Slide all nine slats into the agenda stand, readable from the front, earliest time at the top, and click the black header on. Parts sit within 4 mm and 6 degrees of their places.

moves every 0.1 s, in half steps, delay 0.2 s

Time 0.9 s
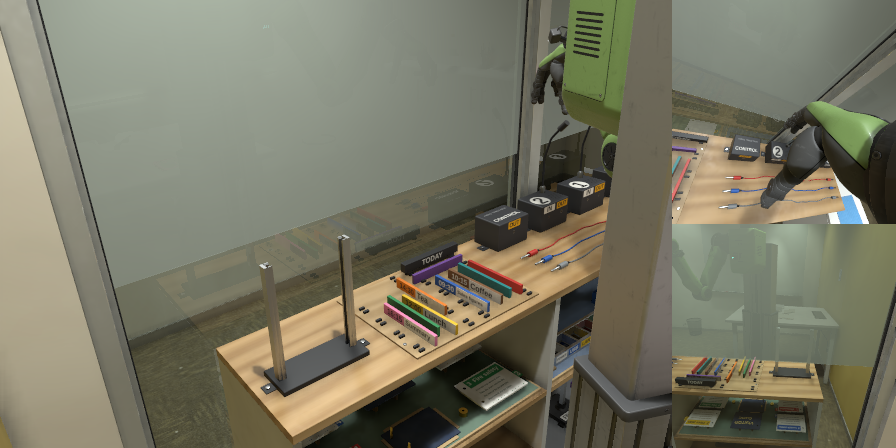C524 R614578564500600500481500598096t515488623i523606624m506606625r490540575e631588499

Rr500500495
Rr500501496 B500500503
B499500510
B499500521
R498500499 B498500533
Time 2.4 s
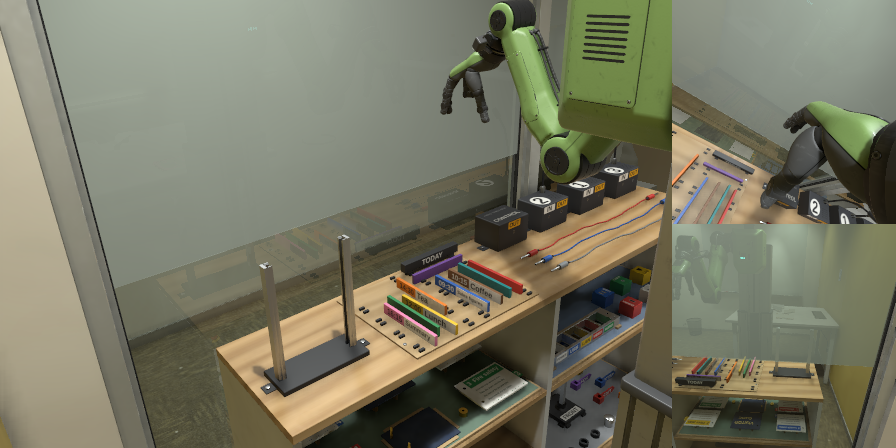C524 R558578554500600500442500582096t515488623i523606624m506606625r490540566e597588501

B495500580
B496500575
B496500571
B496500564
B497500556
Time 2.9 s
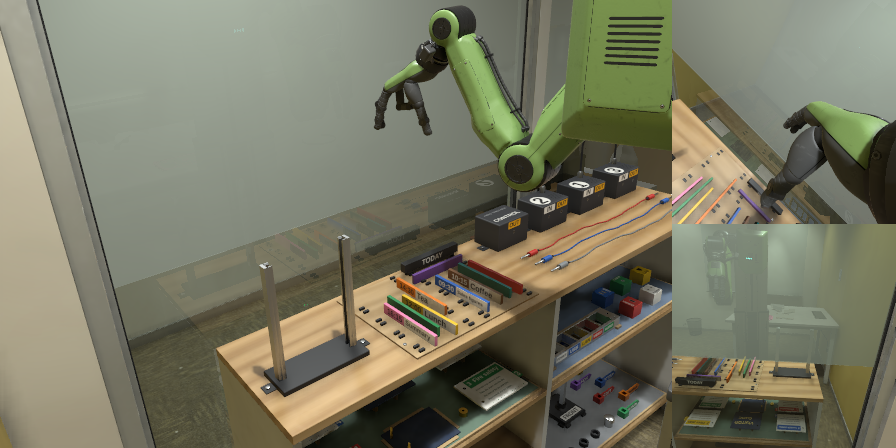C524 R521578531500600500420500559096t515488623i523606624m506606625r490540566e577588495

B497500547
B498500538
R502500501 B498500528
B499500517
R502500501
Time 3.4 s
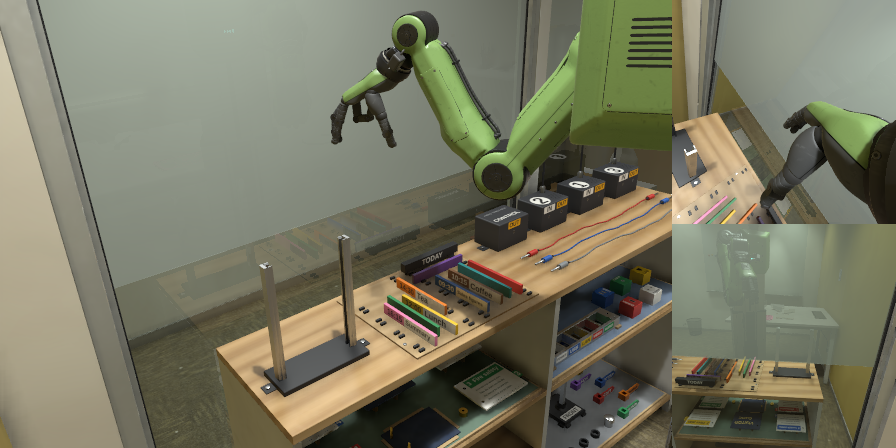C524 R507578516500600500411500546096t515488623i523606624m506606625r490540566e567588489

hold
hold
hold
hold
R502502501t500501500i500498501m500499500
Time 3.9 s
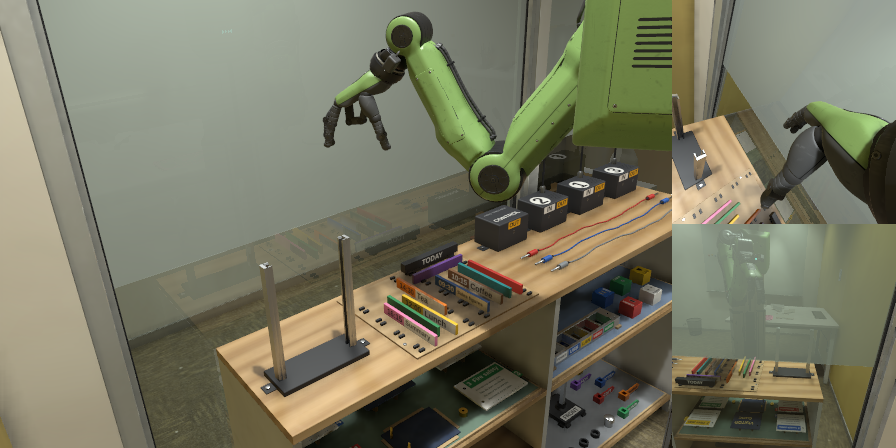C524 R505578515500600500411500545096t515488623i523606624m506606625r490540566e567588488

R515516507504502499500t500509501i500488501m500491500
R529536515508502500500t500512501i500486501m500488500
R551564526513504500500t500514501i501489500m500488500
R569584535518506497500t500510500i501490499m500488500
R578594538518506497500t500508500i500489500m500488500
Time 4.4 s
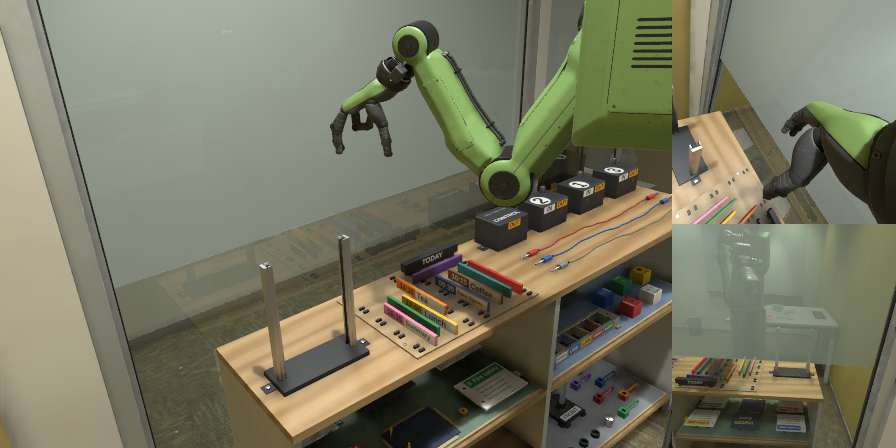C524 R511586518500600505411498546078t515500624i523591626m506595625r490540566e576593488

R581592537518506497500t500508500i500488500m500488500
R582592533518504497500t500511500i500488500m500488500
R582592533517502499500t500511500i500488500m500488500
R582592531515500498500t500510500i500488500m500488500
R587590529513498498500t500510500i500489500m500488500
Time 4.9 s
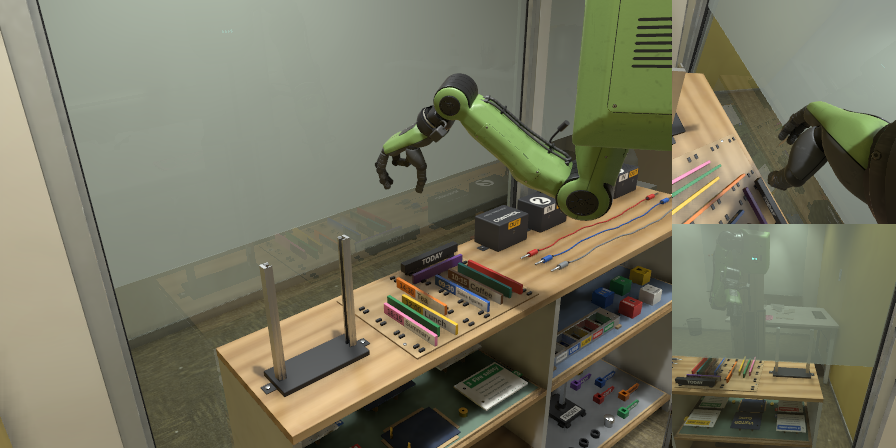C524 R532610528503598521413492549044t515515624i524573625m506576625r490540566e614600489

R588588527511496499500t500510500i500495500m500495500
R590588527508492500500t500510500i500496500m500494500
R592586528506490502500t500504499i499496499m500496499
R594582528502488501500t502520493i498487496m500487495r500500498
R595576533500488500500t500503499i500498499m500498499r500500499
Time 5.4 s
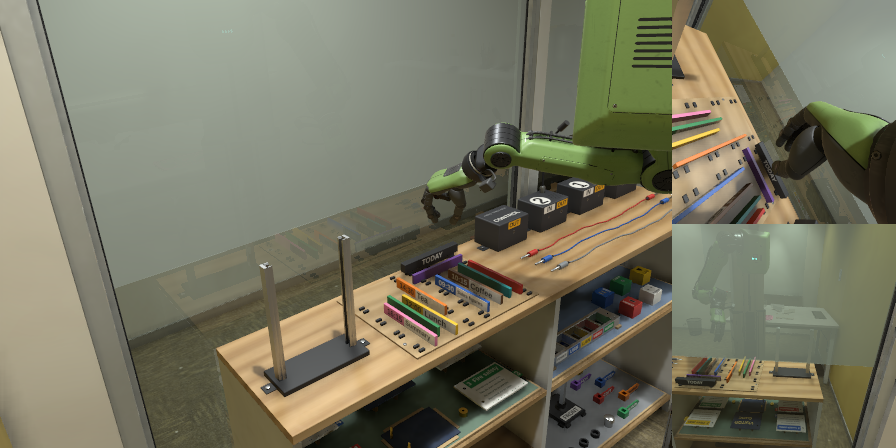C524 R555634535502596530411489544019t515529624i524562625m506563625r490540566e648588495

R593568537498488499500t501516495i499494498m500494497r500500498
R581552535496490501500t499492503i501507502m500505502r500500501
R562536529498492501500t500502500i500499500m500499500r500500501
R538522520498494499500t499491504i501506502m500505503
R519510512
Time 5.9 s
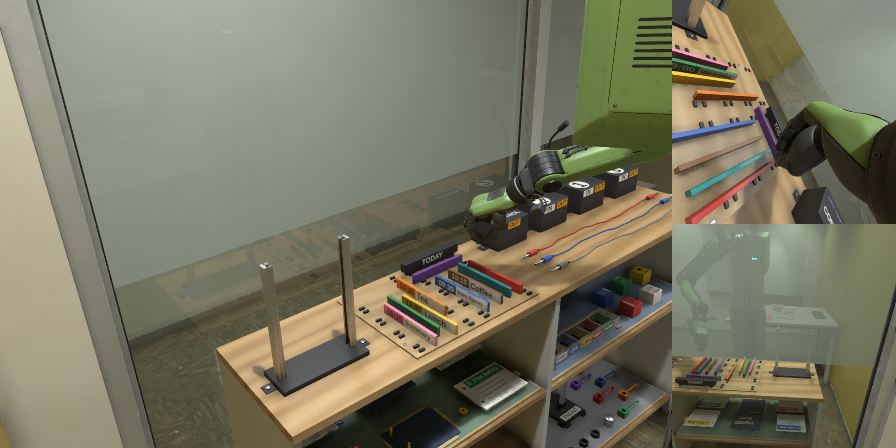C524 R578649544499596528407489535007t515537622i523559624m506559624r490540565e663571506

hold
Rt500498500
R500500500
hold
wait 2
R510502507503494497500
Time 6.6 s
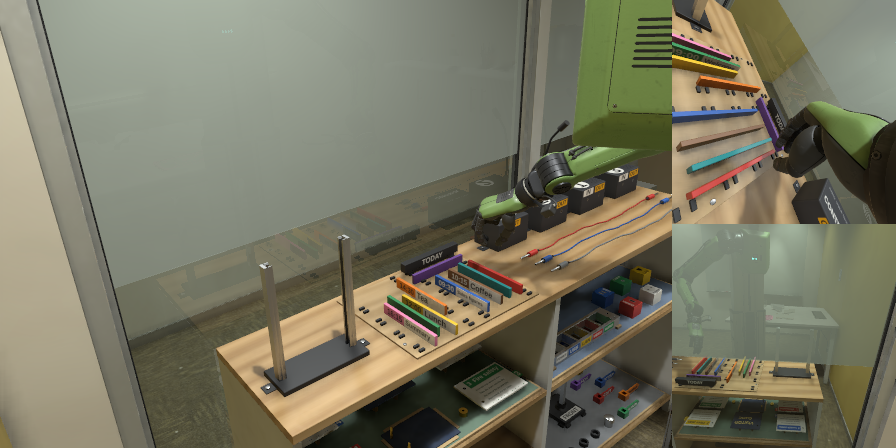C524 R580651545499596527407490534015t515532624i524562625m506562625r490540566e664569507

R524506518506488495500
R541508531509480490500
R551510538512474489500
R549508538512476489500
R539506531509482490500
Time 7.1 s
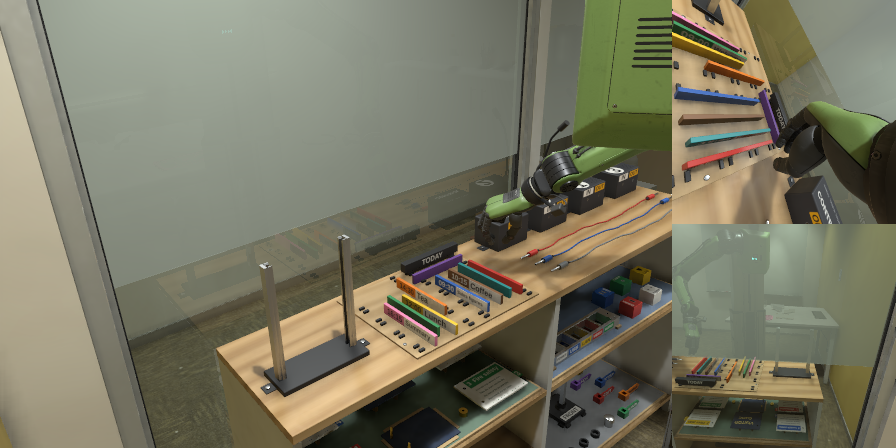C524 R588652551501594533402494521015t515532624i524562625m506562625r490540566e665563512

R524504518506488494500
R514502508
hold
hold
R500500500
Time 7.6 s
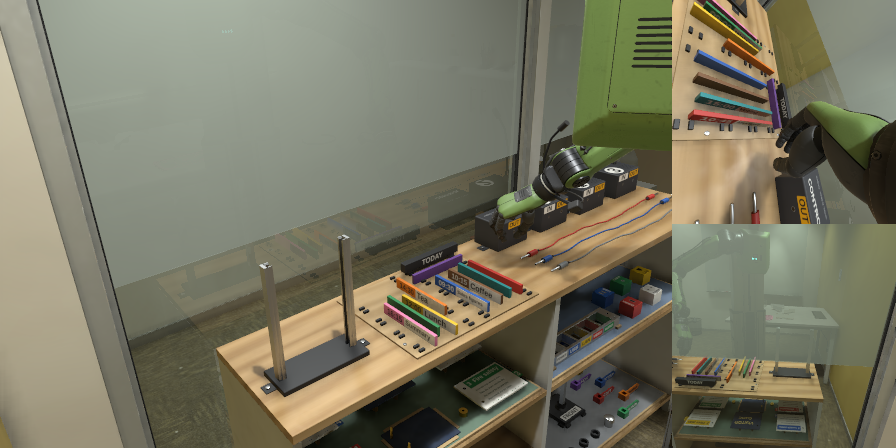C524 R594653556502593538401498511015t515532624i524562625m506562625r490540566e666558516

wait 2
B500500504
B500500515
B500500532
B500500548
R496498499 B500500561
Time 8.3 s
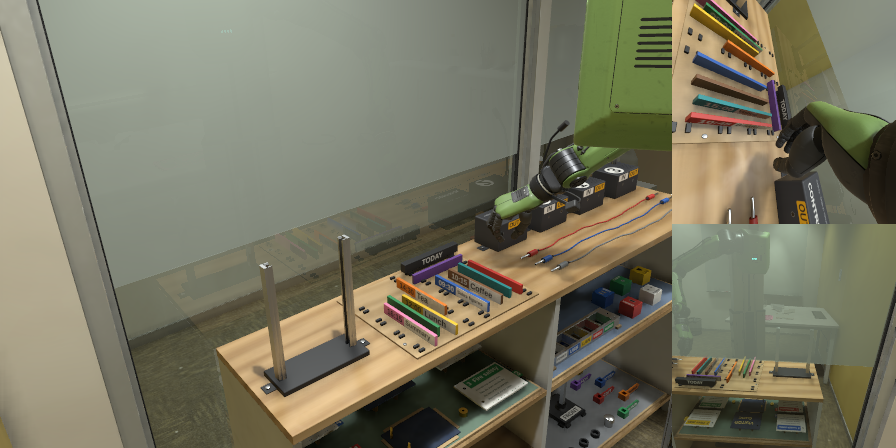C524 R589653556500593538400498507015t515532624i524562625m506562625r490540566e662558518

R496498499 B500500569
R498498499502498501500 B500500572
B500500570
R501500498500500500500 B500500564
B500500555
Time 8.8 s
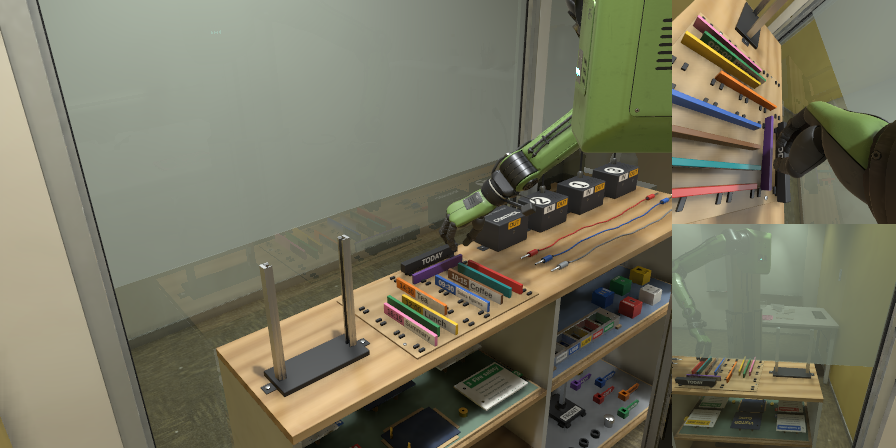C524 R556653548491592537402498482015t515532624i524562625m506562625r490540566e637558529

B500500542
R502500501 B500500525
B498500512
R503500503 B487500514
R502500501 B472499529
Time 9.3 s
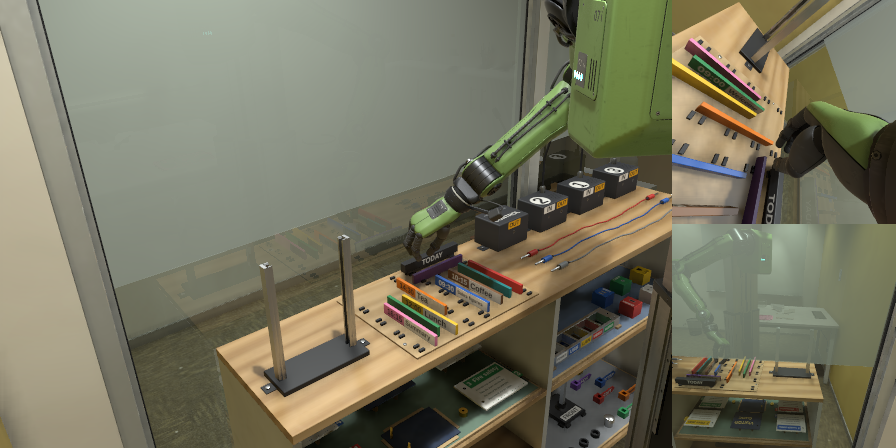C524 R540653540486593535405498469015t515532624i524562625m506562625r490540566e622558532

B461499544
R505496497 B461498545
B472499532
hold
R491504502
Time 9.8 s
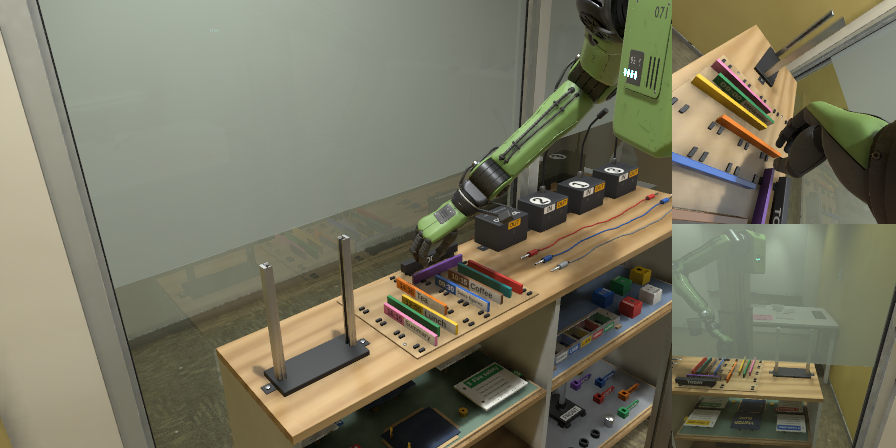C524 R543653531481592534410497457015t515532624i524562625m506562625r490540566e625558533

hold
hold
R506498500
hold
hold
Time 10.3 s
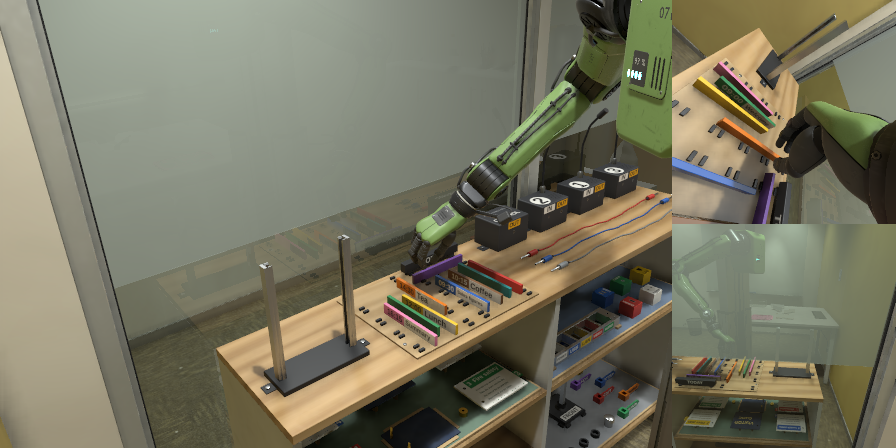C524 R542653531482592533410498457015t515532624i524562625m506562625r490540566e625558533

hold
hold
hold
R502502509501510498500
R500506521499522496500
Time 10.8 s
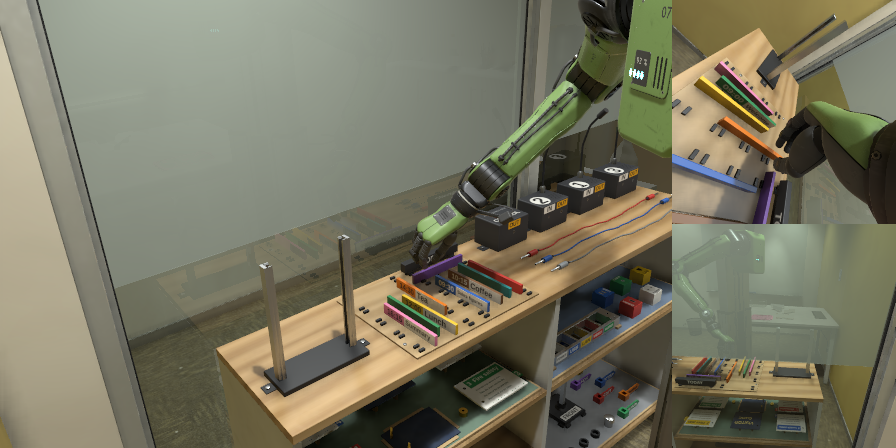C524 R542653531482592534409498458015t515532624i524562625m506562625r490540566e625558533

R497508537500536494500
R501510546500546492500
R503508551500554492500
R508506550502554492500
R508506550504554495500
